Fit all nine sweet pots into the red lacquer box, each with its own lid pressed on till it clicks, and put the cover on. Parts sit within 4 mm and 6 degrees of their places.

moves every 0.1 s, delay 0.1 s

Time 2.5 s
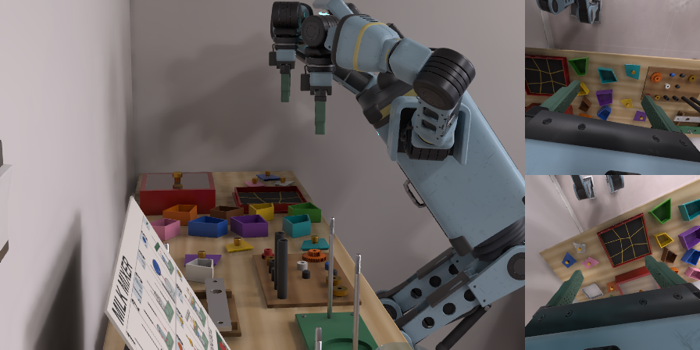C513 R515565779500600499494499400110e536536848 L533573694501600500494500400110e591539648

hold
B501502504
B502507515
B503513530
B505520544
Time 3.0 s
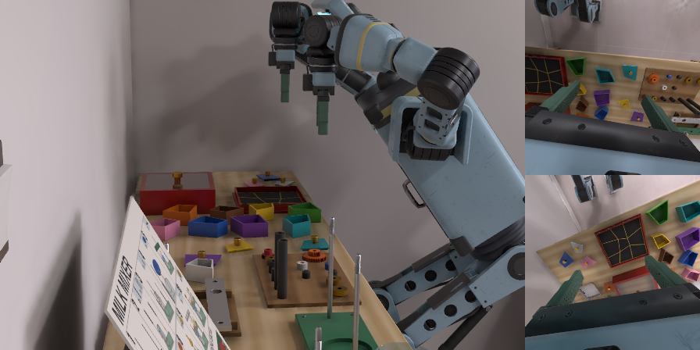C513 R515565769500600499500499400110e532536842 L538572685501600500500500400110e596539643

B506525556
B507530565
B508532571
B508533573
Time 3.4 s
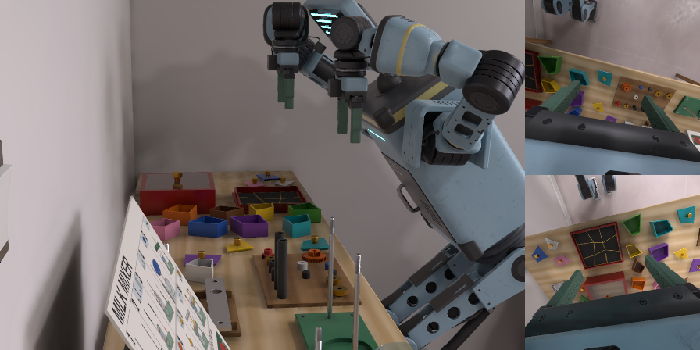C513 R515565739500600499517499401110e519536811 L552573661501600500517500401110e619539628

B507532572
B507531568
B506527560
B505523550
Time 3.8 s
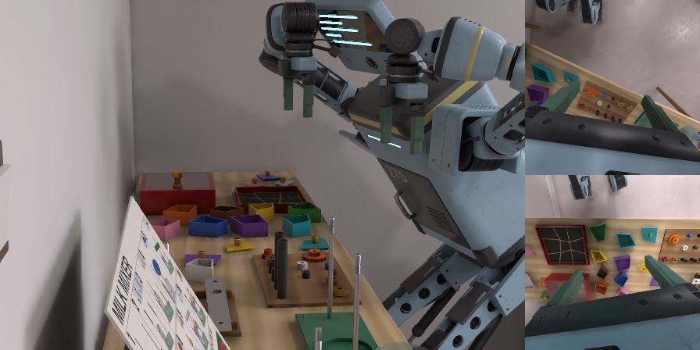C513 R523565704500600500537500407110e512536776 L575573635500600500537500407110e647539617

B504517537
B503510523
B501503509
hold
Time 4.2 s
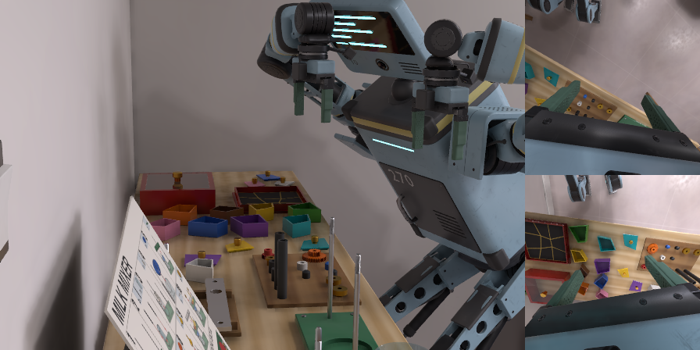C513 R528565691500600500544500410110e511536762 L585573626500600500544500410110e658539615

hold
hold
hold
R500503498500499500460
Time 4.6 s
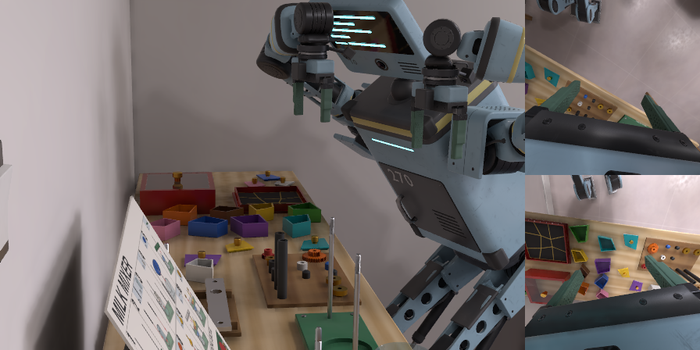C513 R527565692500600499544499410110e511536763 L585573627501600500544500410110e657539615

R500509497501498500460
R501522492501494500460
R502535486500490500500
R502547480500487500500
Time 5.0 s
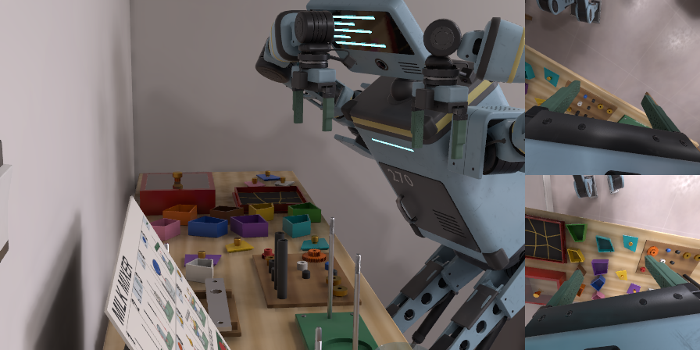C513 R528574689500600500551500414110e510541760 L585573627501600500544500410110e658539615

R502555477500485500500e494527482
R503559476500484500460e495530481
R503558476499484500460e497531479
R503555477499485500461e499530481
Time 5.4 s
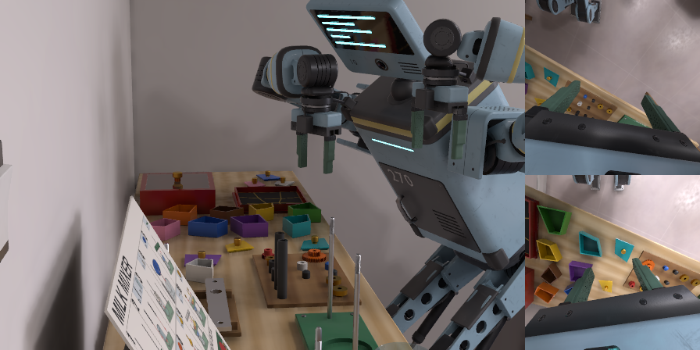C513 R530602677500600500572500430047e508553751 L585573627501600500544500410110e658539615

R503550479499487500500e501528482
R502537484500490500500e502521487
R501523490500494500500
R500511496500497500500
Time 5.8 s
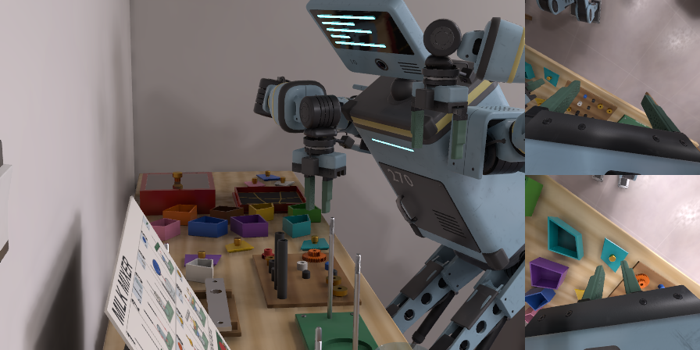C513 R530615672500600501580500440030e509563745 L585572627501600500544500410110e658539615

R500504499
hold
hold
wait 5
R499509500
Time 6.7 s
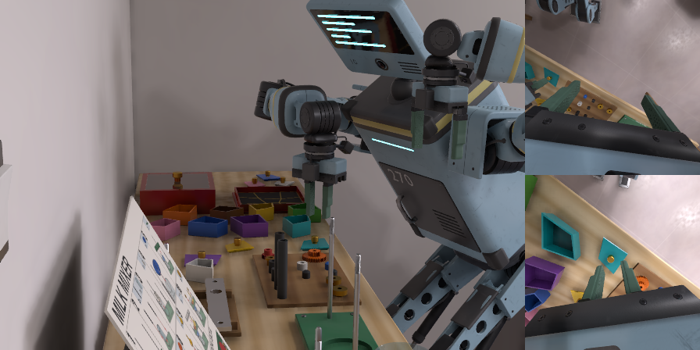C513 R530616671500600500580500441030e509563745 L585573627501600500544500410110e658539615

R499518500499500500500
R499523499
R499522499
R499520499
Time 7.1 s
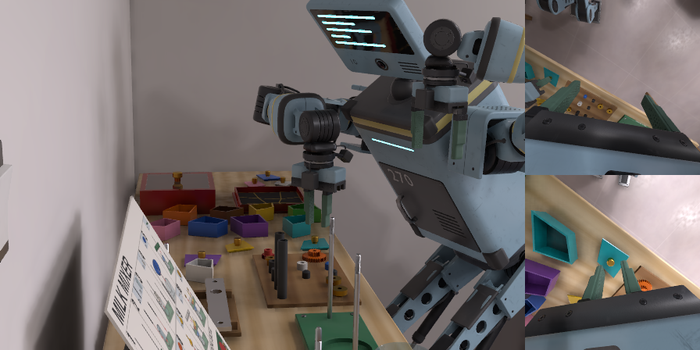C513 R530625671500600500580500441030e508568745 L585573627501600500544500410110e658539615

R500517500
R500513500
R500510500
R500508500
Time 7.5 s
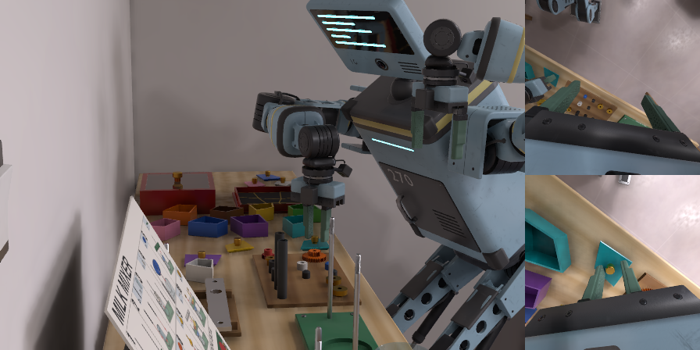C513 R530631671500600500580500441030e508571744 L585573627501600500544500410110e658539615

R500506500
hold
hold
R500501500
R500499500500500500470
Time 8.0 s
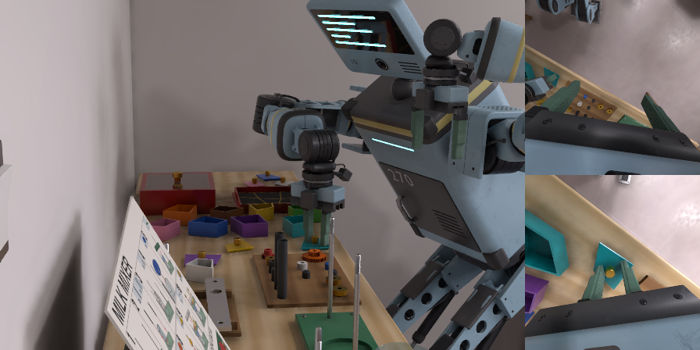C513 R530632671500600500580500441030e508572744 L585573627501600500544500410110e658539615

hold
hold
hold
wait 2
R500495501500502500500
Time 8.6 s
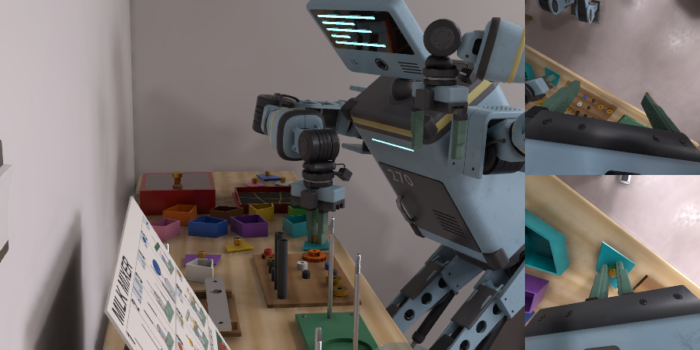C513 R530631671500600500580500441015e508572744 L585573627501600500544500410110e658539615

R499489502500507500500
R499478505500516500500
R499467509501526500500
R498462513501534500500e499472512
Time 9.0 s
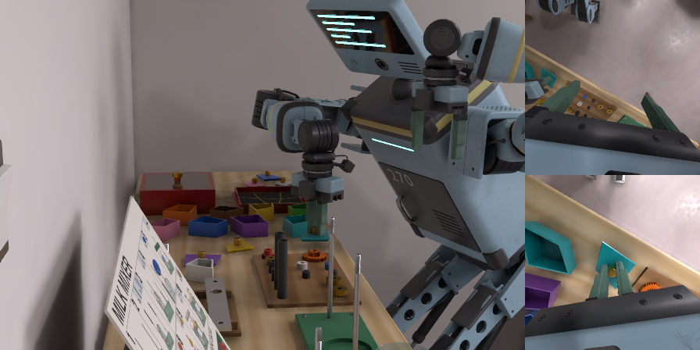C513 R529620674500600500560500420015e507566746 L585573627501600500544500410110e658539615

R498465514500540499500
R498477515500542500500
R498489515501543500500
R498496515501543500500
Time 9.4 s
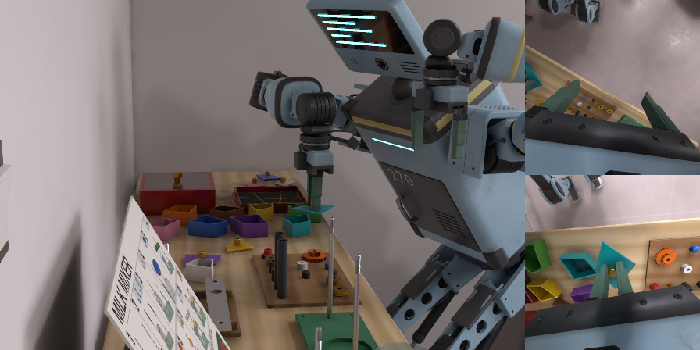C513 R528612680500600500501500400015e506557752 L585573627501600500544500410110e658539615

R498499514500543500500e497489514
R498500515500543500500e497488516
R498500515500543500500e497489516
R498500515500543500500e498489514
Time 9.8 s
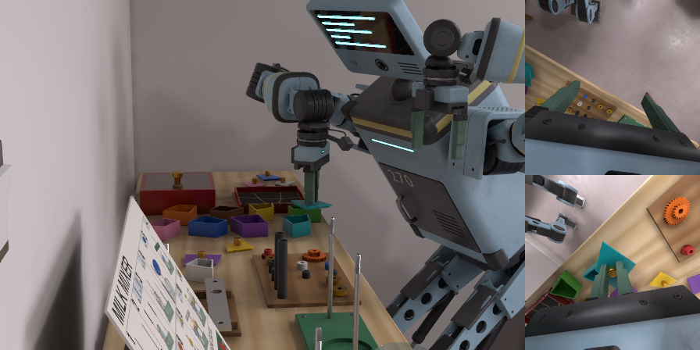C513 R527611686500600500448500415015e504553759 L585572627501600500544500410110e658539615

R498501515500543500500e499488514
R498500514500543500500
R498500515501543500500
R498499515501543500500
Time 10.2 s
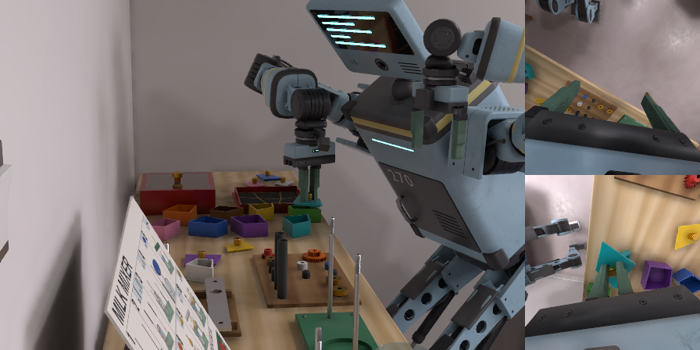C513 R526612692500600500407500463015e503548765 L585573627501600500544500410110e658539615

R498500515500542500500
R498500514500541500500
R498500513500538500500e498497512
R499499509500529500500e497501508
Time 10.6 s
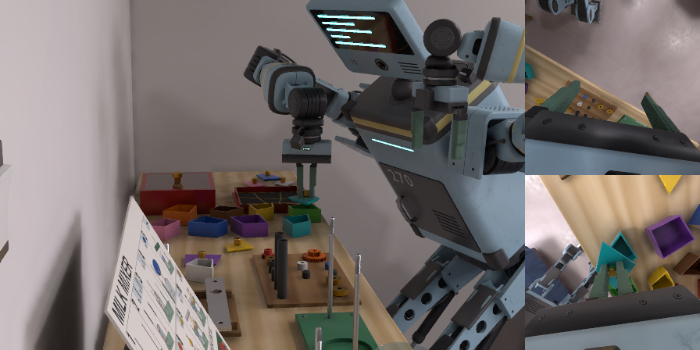C513 R525612699500600500404500528015e503545771 L585573627501600500544500410110e658539615

R499500506501519500500
R500500503501509500500
hold
hold
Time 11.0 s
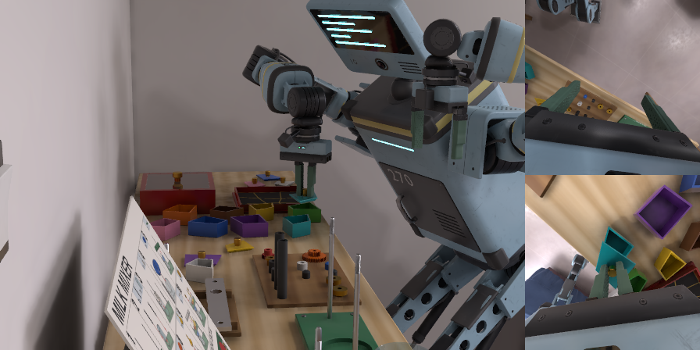C513 R525612700500600500408500539015e502544772 L585573627501600500544500410110e658539615

hold
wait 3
R496509498499501500500
R492518495
R490522494500501500500
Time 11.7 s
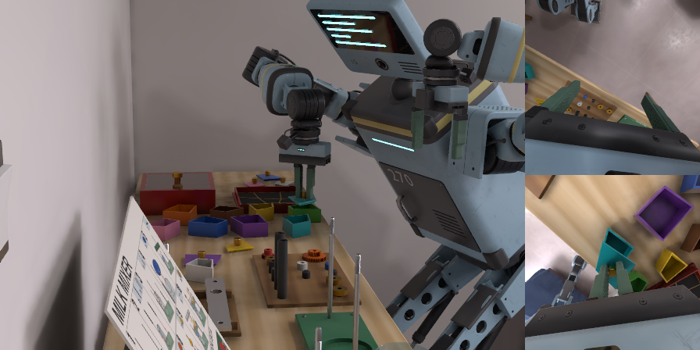C513 R523615699501600500408501540015e502547771 L585573627501600500544500410110e658539615

R492520495500501501500
R495515497
R498510499
R500507499
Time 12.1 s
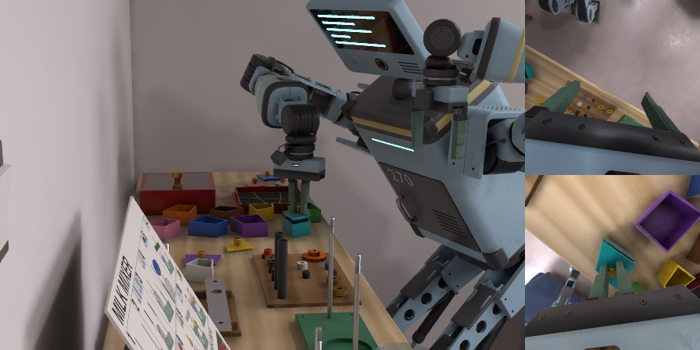C513 R521623697500600500409500541015e500550769 L585573627501600500544500410110e658539615

R500506500
R500506500
R500507500
R500510500
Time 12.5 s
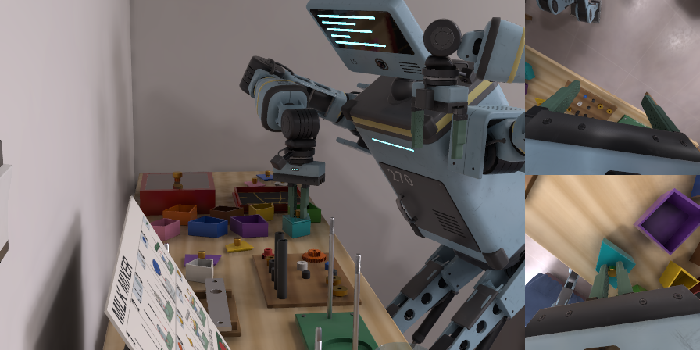C513 R521624697499600499409500541015e500551769 L585572627501600500544500410110e658539615

R500513500
R500515500
R500517501
hold
R500517501501500499500
hold
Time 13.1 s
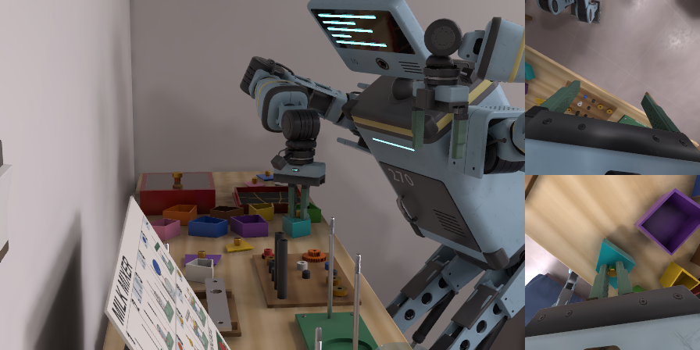C513 R521624697499600499409500541015e500552769 L585572628500600500544500410110e658539615

hold
R500510500
R500503500
R500498500
R499491502
R497477508500496500500e502488511
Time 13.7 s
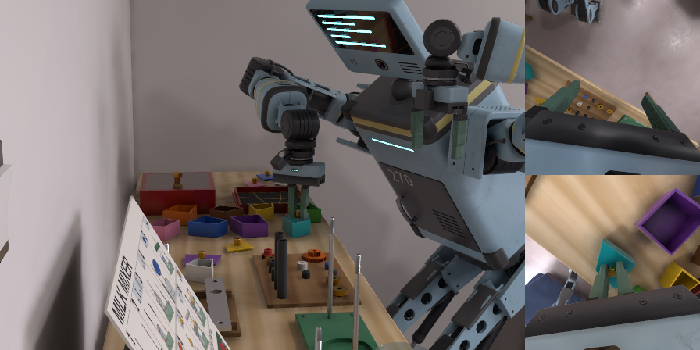C513 R521624697500600500409500541015e500551769 L585573627501600500544500410110e658539615

R494467517500491500500e502483522
R489465532500483500500
R484469546500475500500
R480480555500470500500
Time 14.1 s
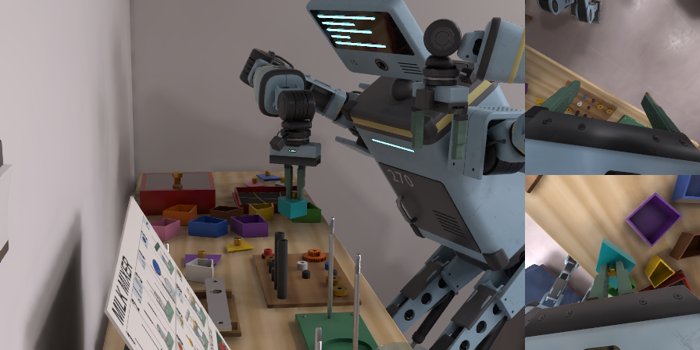C513 R517611707500600499403500523015e499546785 L585573627500600500544500410110e658539615

R479491560501468500500e496511563
R478498562501468500500e501514564
R478500561501467500500e506516563
R478501561501467500500e510521562
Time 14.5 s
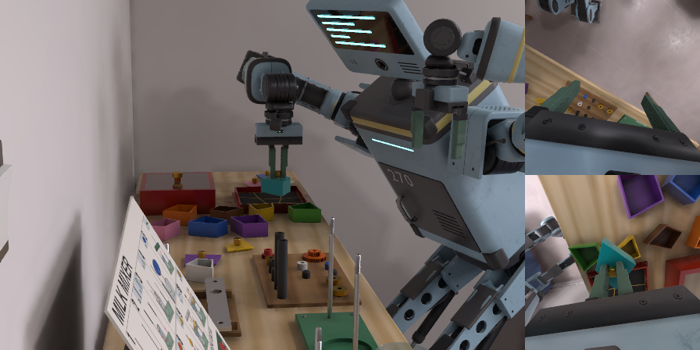C513 R507607732500600499403499476015e498552812 L585573627500600500544500410110e658539615

R479500561501467500500e515522559
R480501557500469500500e519521554
R482503551500473500500e520519545
R486504537501480500500
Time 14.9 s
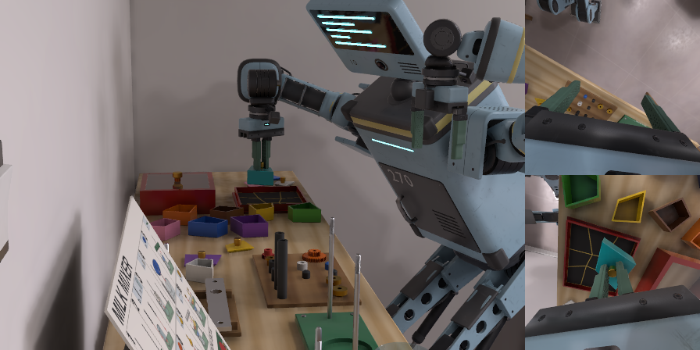C513 R497607757500600499424499435015e505561836 L585572627500600500544500410110e658539615

R491504523501487500500
R496503510501494500500
hold
hold
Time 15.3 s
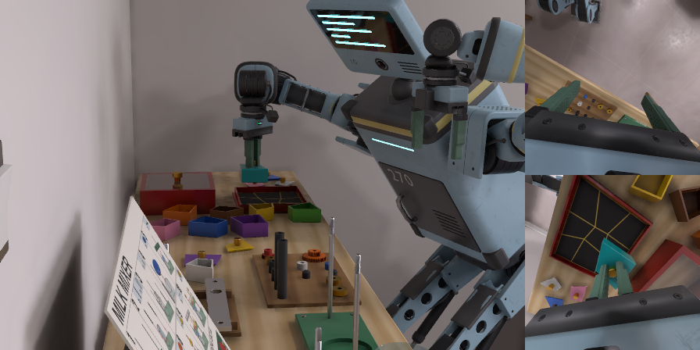C513 R494609766500600500436500423015e507564841 L585573627501600500544500410110e658539615

hold
hold
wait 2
R499507500
R497515500
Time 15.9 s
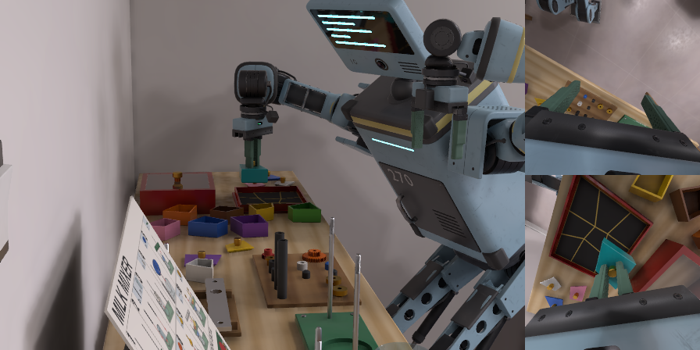C513 R494611766500600500436500423015e507564841 L585573627501600500544500410110e658539615

R497519500
R498518500
R499514500
R500510500
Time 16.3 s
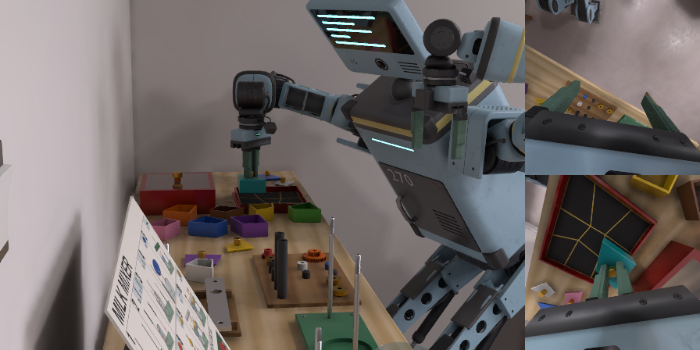C513 R493618766500600500436500423015e506567841 L585573627501600500544500410110e658539615

R500509500
R500509500
R500508500
R500507500
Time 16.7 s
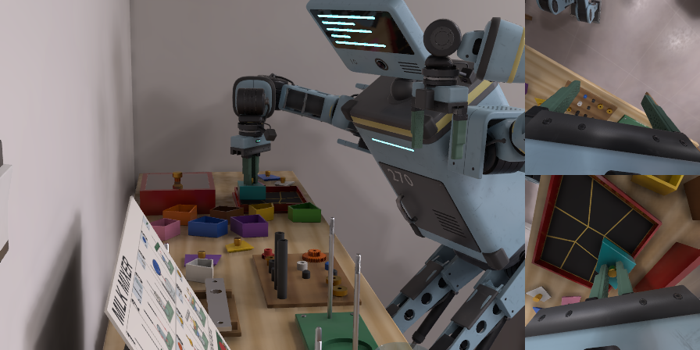C513 R493621766500600500436500423015e506569841 L585573627501600500544500410110e658539615

R500505500
R500504500
hold
hold
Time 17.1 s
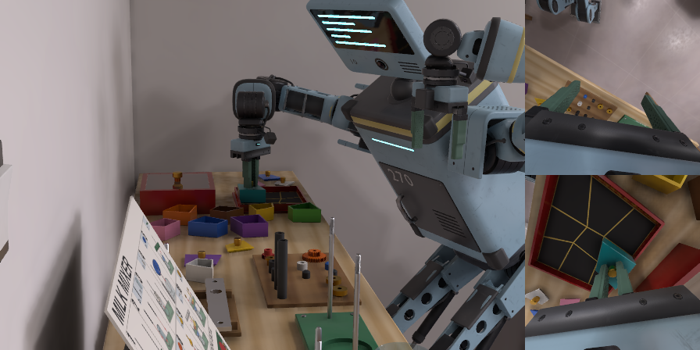C513 R493622766500600500436500423015e506569841 L585573627501600500544500410110e658539615

R500500500
R500500500500500500510
R500499500500500500506
hold
R500500500
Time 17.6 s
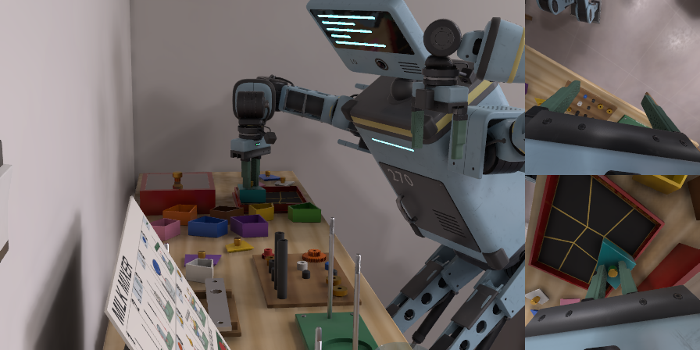C513 R493622766500600500436500423021e506569841 L585573627501600500544500410110e658539615

R500500500
R500497500
R500493500500500500509
R500484500e501491498
R500478500e502489500
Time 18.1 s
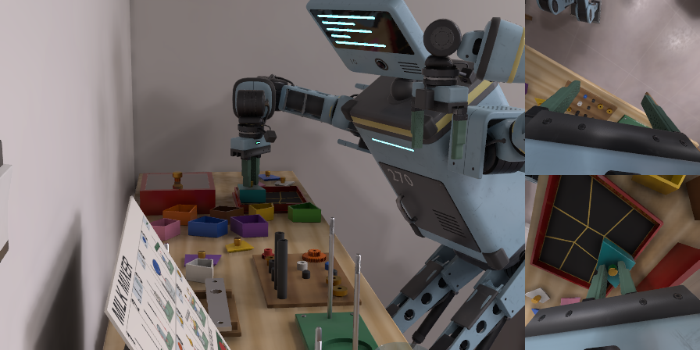C513 R493620766500600500436500423030e506568841 L585573627501600500544500410110e658539615

R500482500
R500490500
hold
R500499500
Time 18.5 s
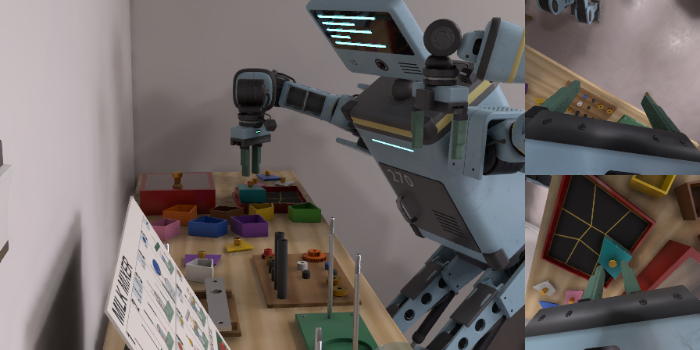C513 R493614766500600500436500423030e507566841 L585572627501600500544500410110e658539615

hold
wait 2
B502502500
B506509499
B511517498
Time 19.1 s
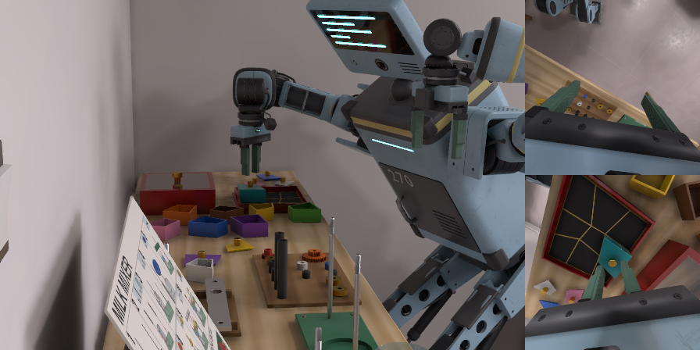C513 R492614765500600500436500423030e506566839 L584572626501600500544500410110e657539613

B515521498
B514520498
B509513499
hold
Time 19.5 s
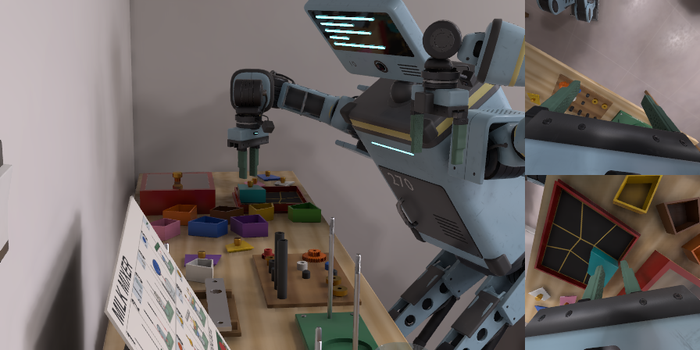C513 R491614755500600500435500424030e506566830 L582573615501600500543500410110e655539603

hold
hold
hold
hold
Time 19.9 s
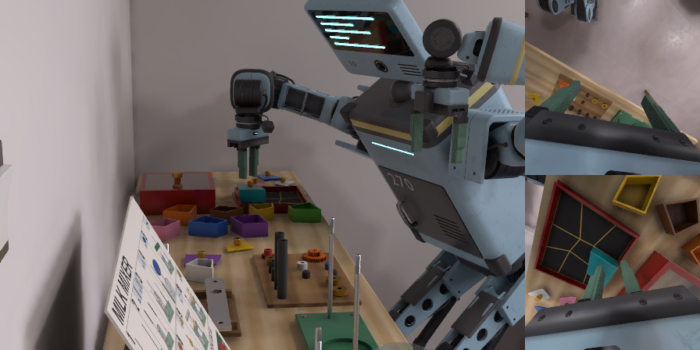C513 R491614756500600500435500424030e506566830 L582572617501600500543500410110e655539604

hold
hold
R498500503500501500500
R494500507500503500500
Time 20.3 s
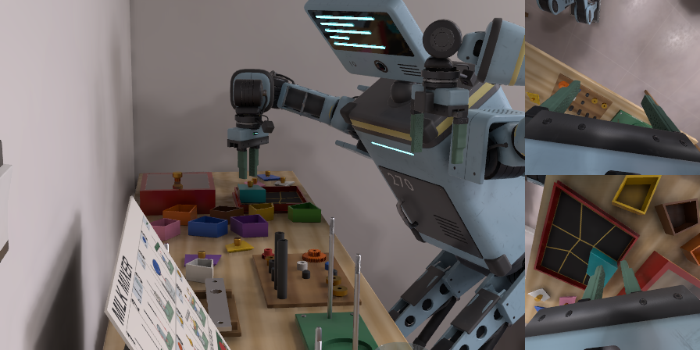C513 R490614756500600500435500424030e506566831 L582573616501600500543500410110e655539604

R485499516500507500500
R475499527500511500500
R466500537500515500500
R461500544500518500500
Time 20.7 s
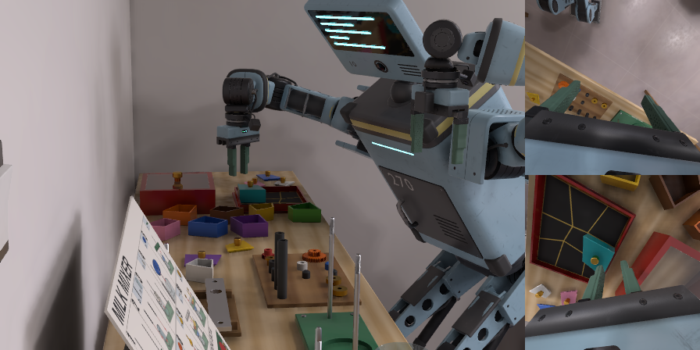C513 R478613768500600500422500438030e509569836 L582573616501600500543500410110e655539604

R458500547500519500500e512505513
R457500547501519500500
R458500546501519501500
R461502544501518501500
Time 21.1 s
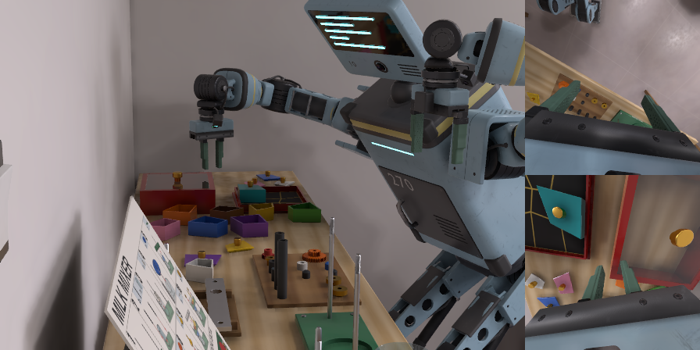C513 R462613786500600500409500459030e513571841 L582573616501600500543500410110e655539604

R467506536500515501500
R475511526500511501500
R486513515500506500500
R494512506
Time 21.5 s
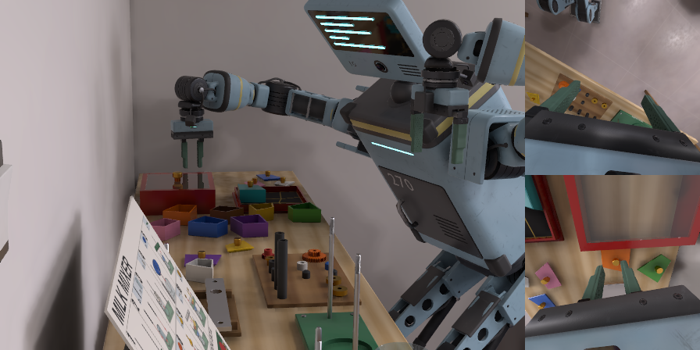C513 R451618798501600499403501475030e513573841 L582573616501600500543500410110e655539604

R498508501
R500504500501500501500
hold
hold
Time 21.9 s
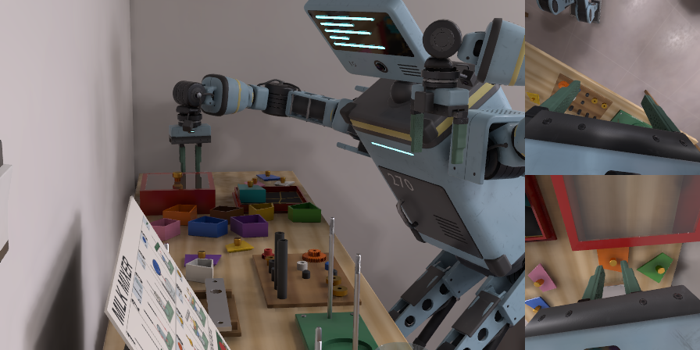C513 R450620798500600500403500475030e513574841 L582573616501600500543500410110e655539604

hold
hold
hold
R500500499
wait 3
R500506502
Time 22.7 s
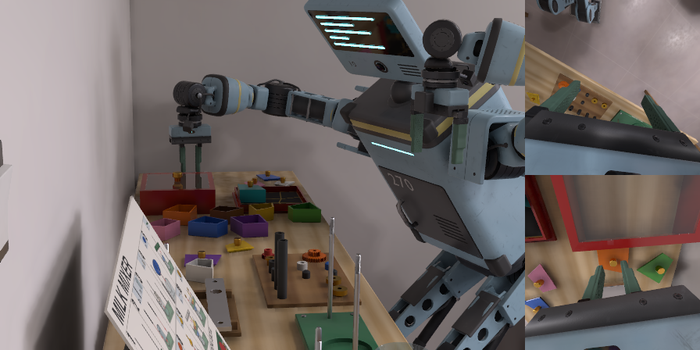C513 R450620798500600500403500475030e513574841 L582573616501600500543500410110e655539604

R499512504
R499515505
R499515505
R500515503
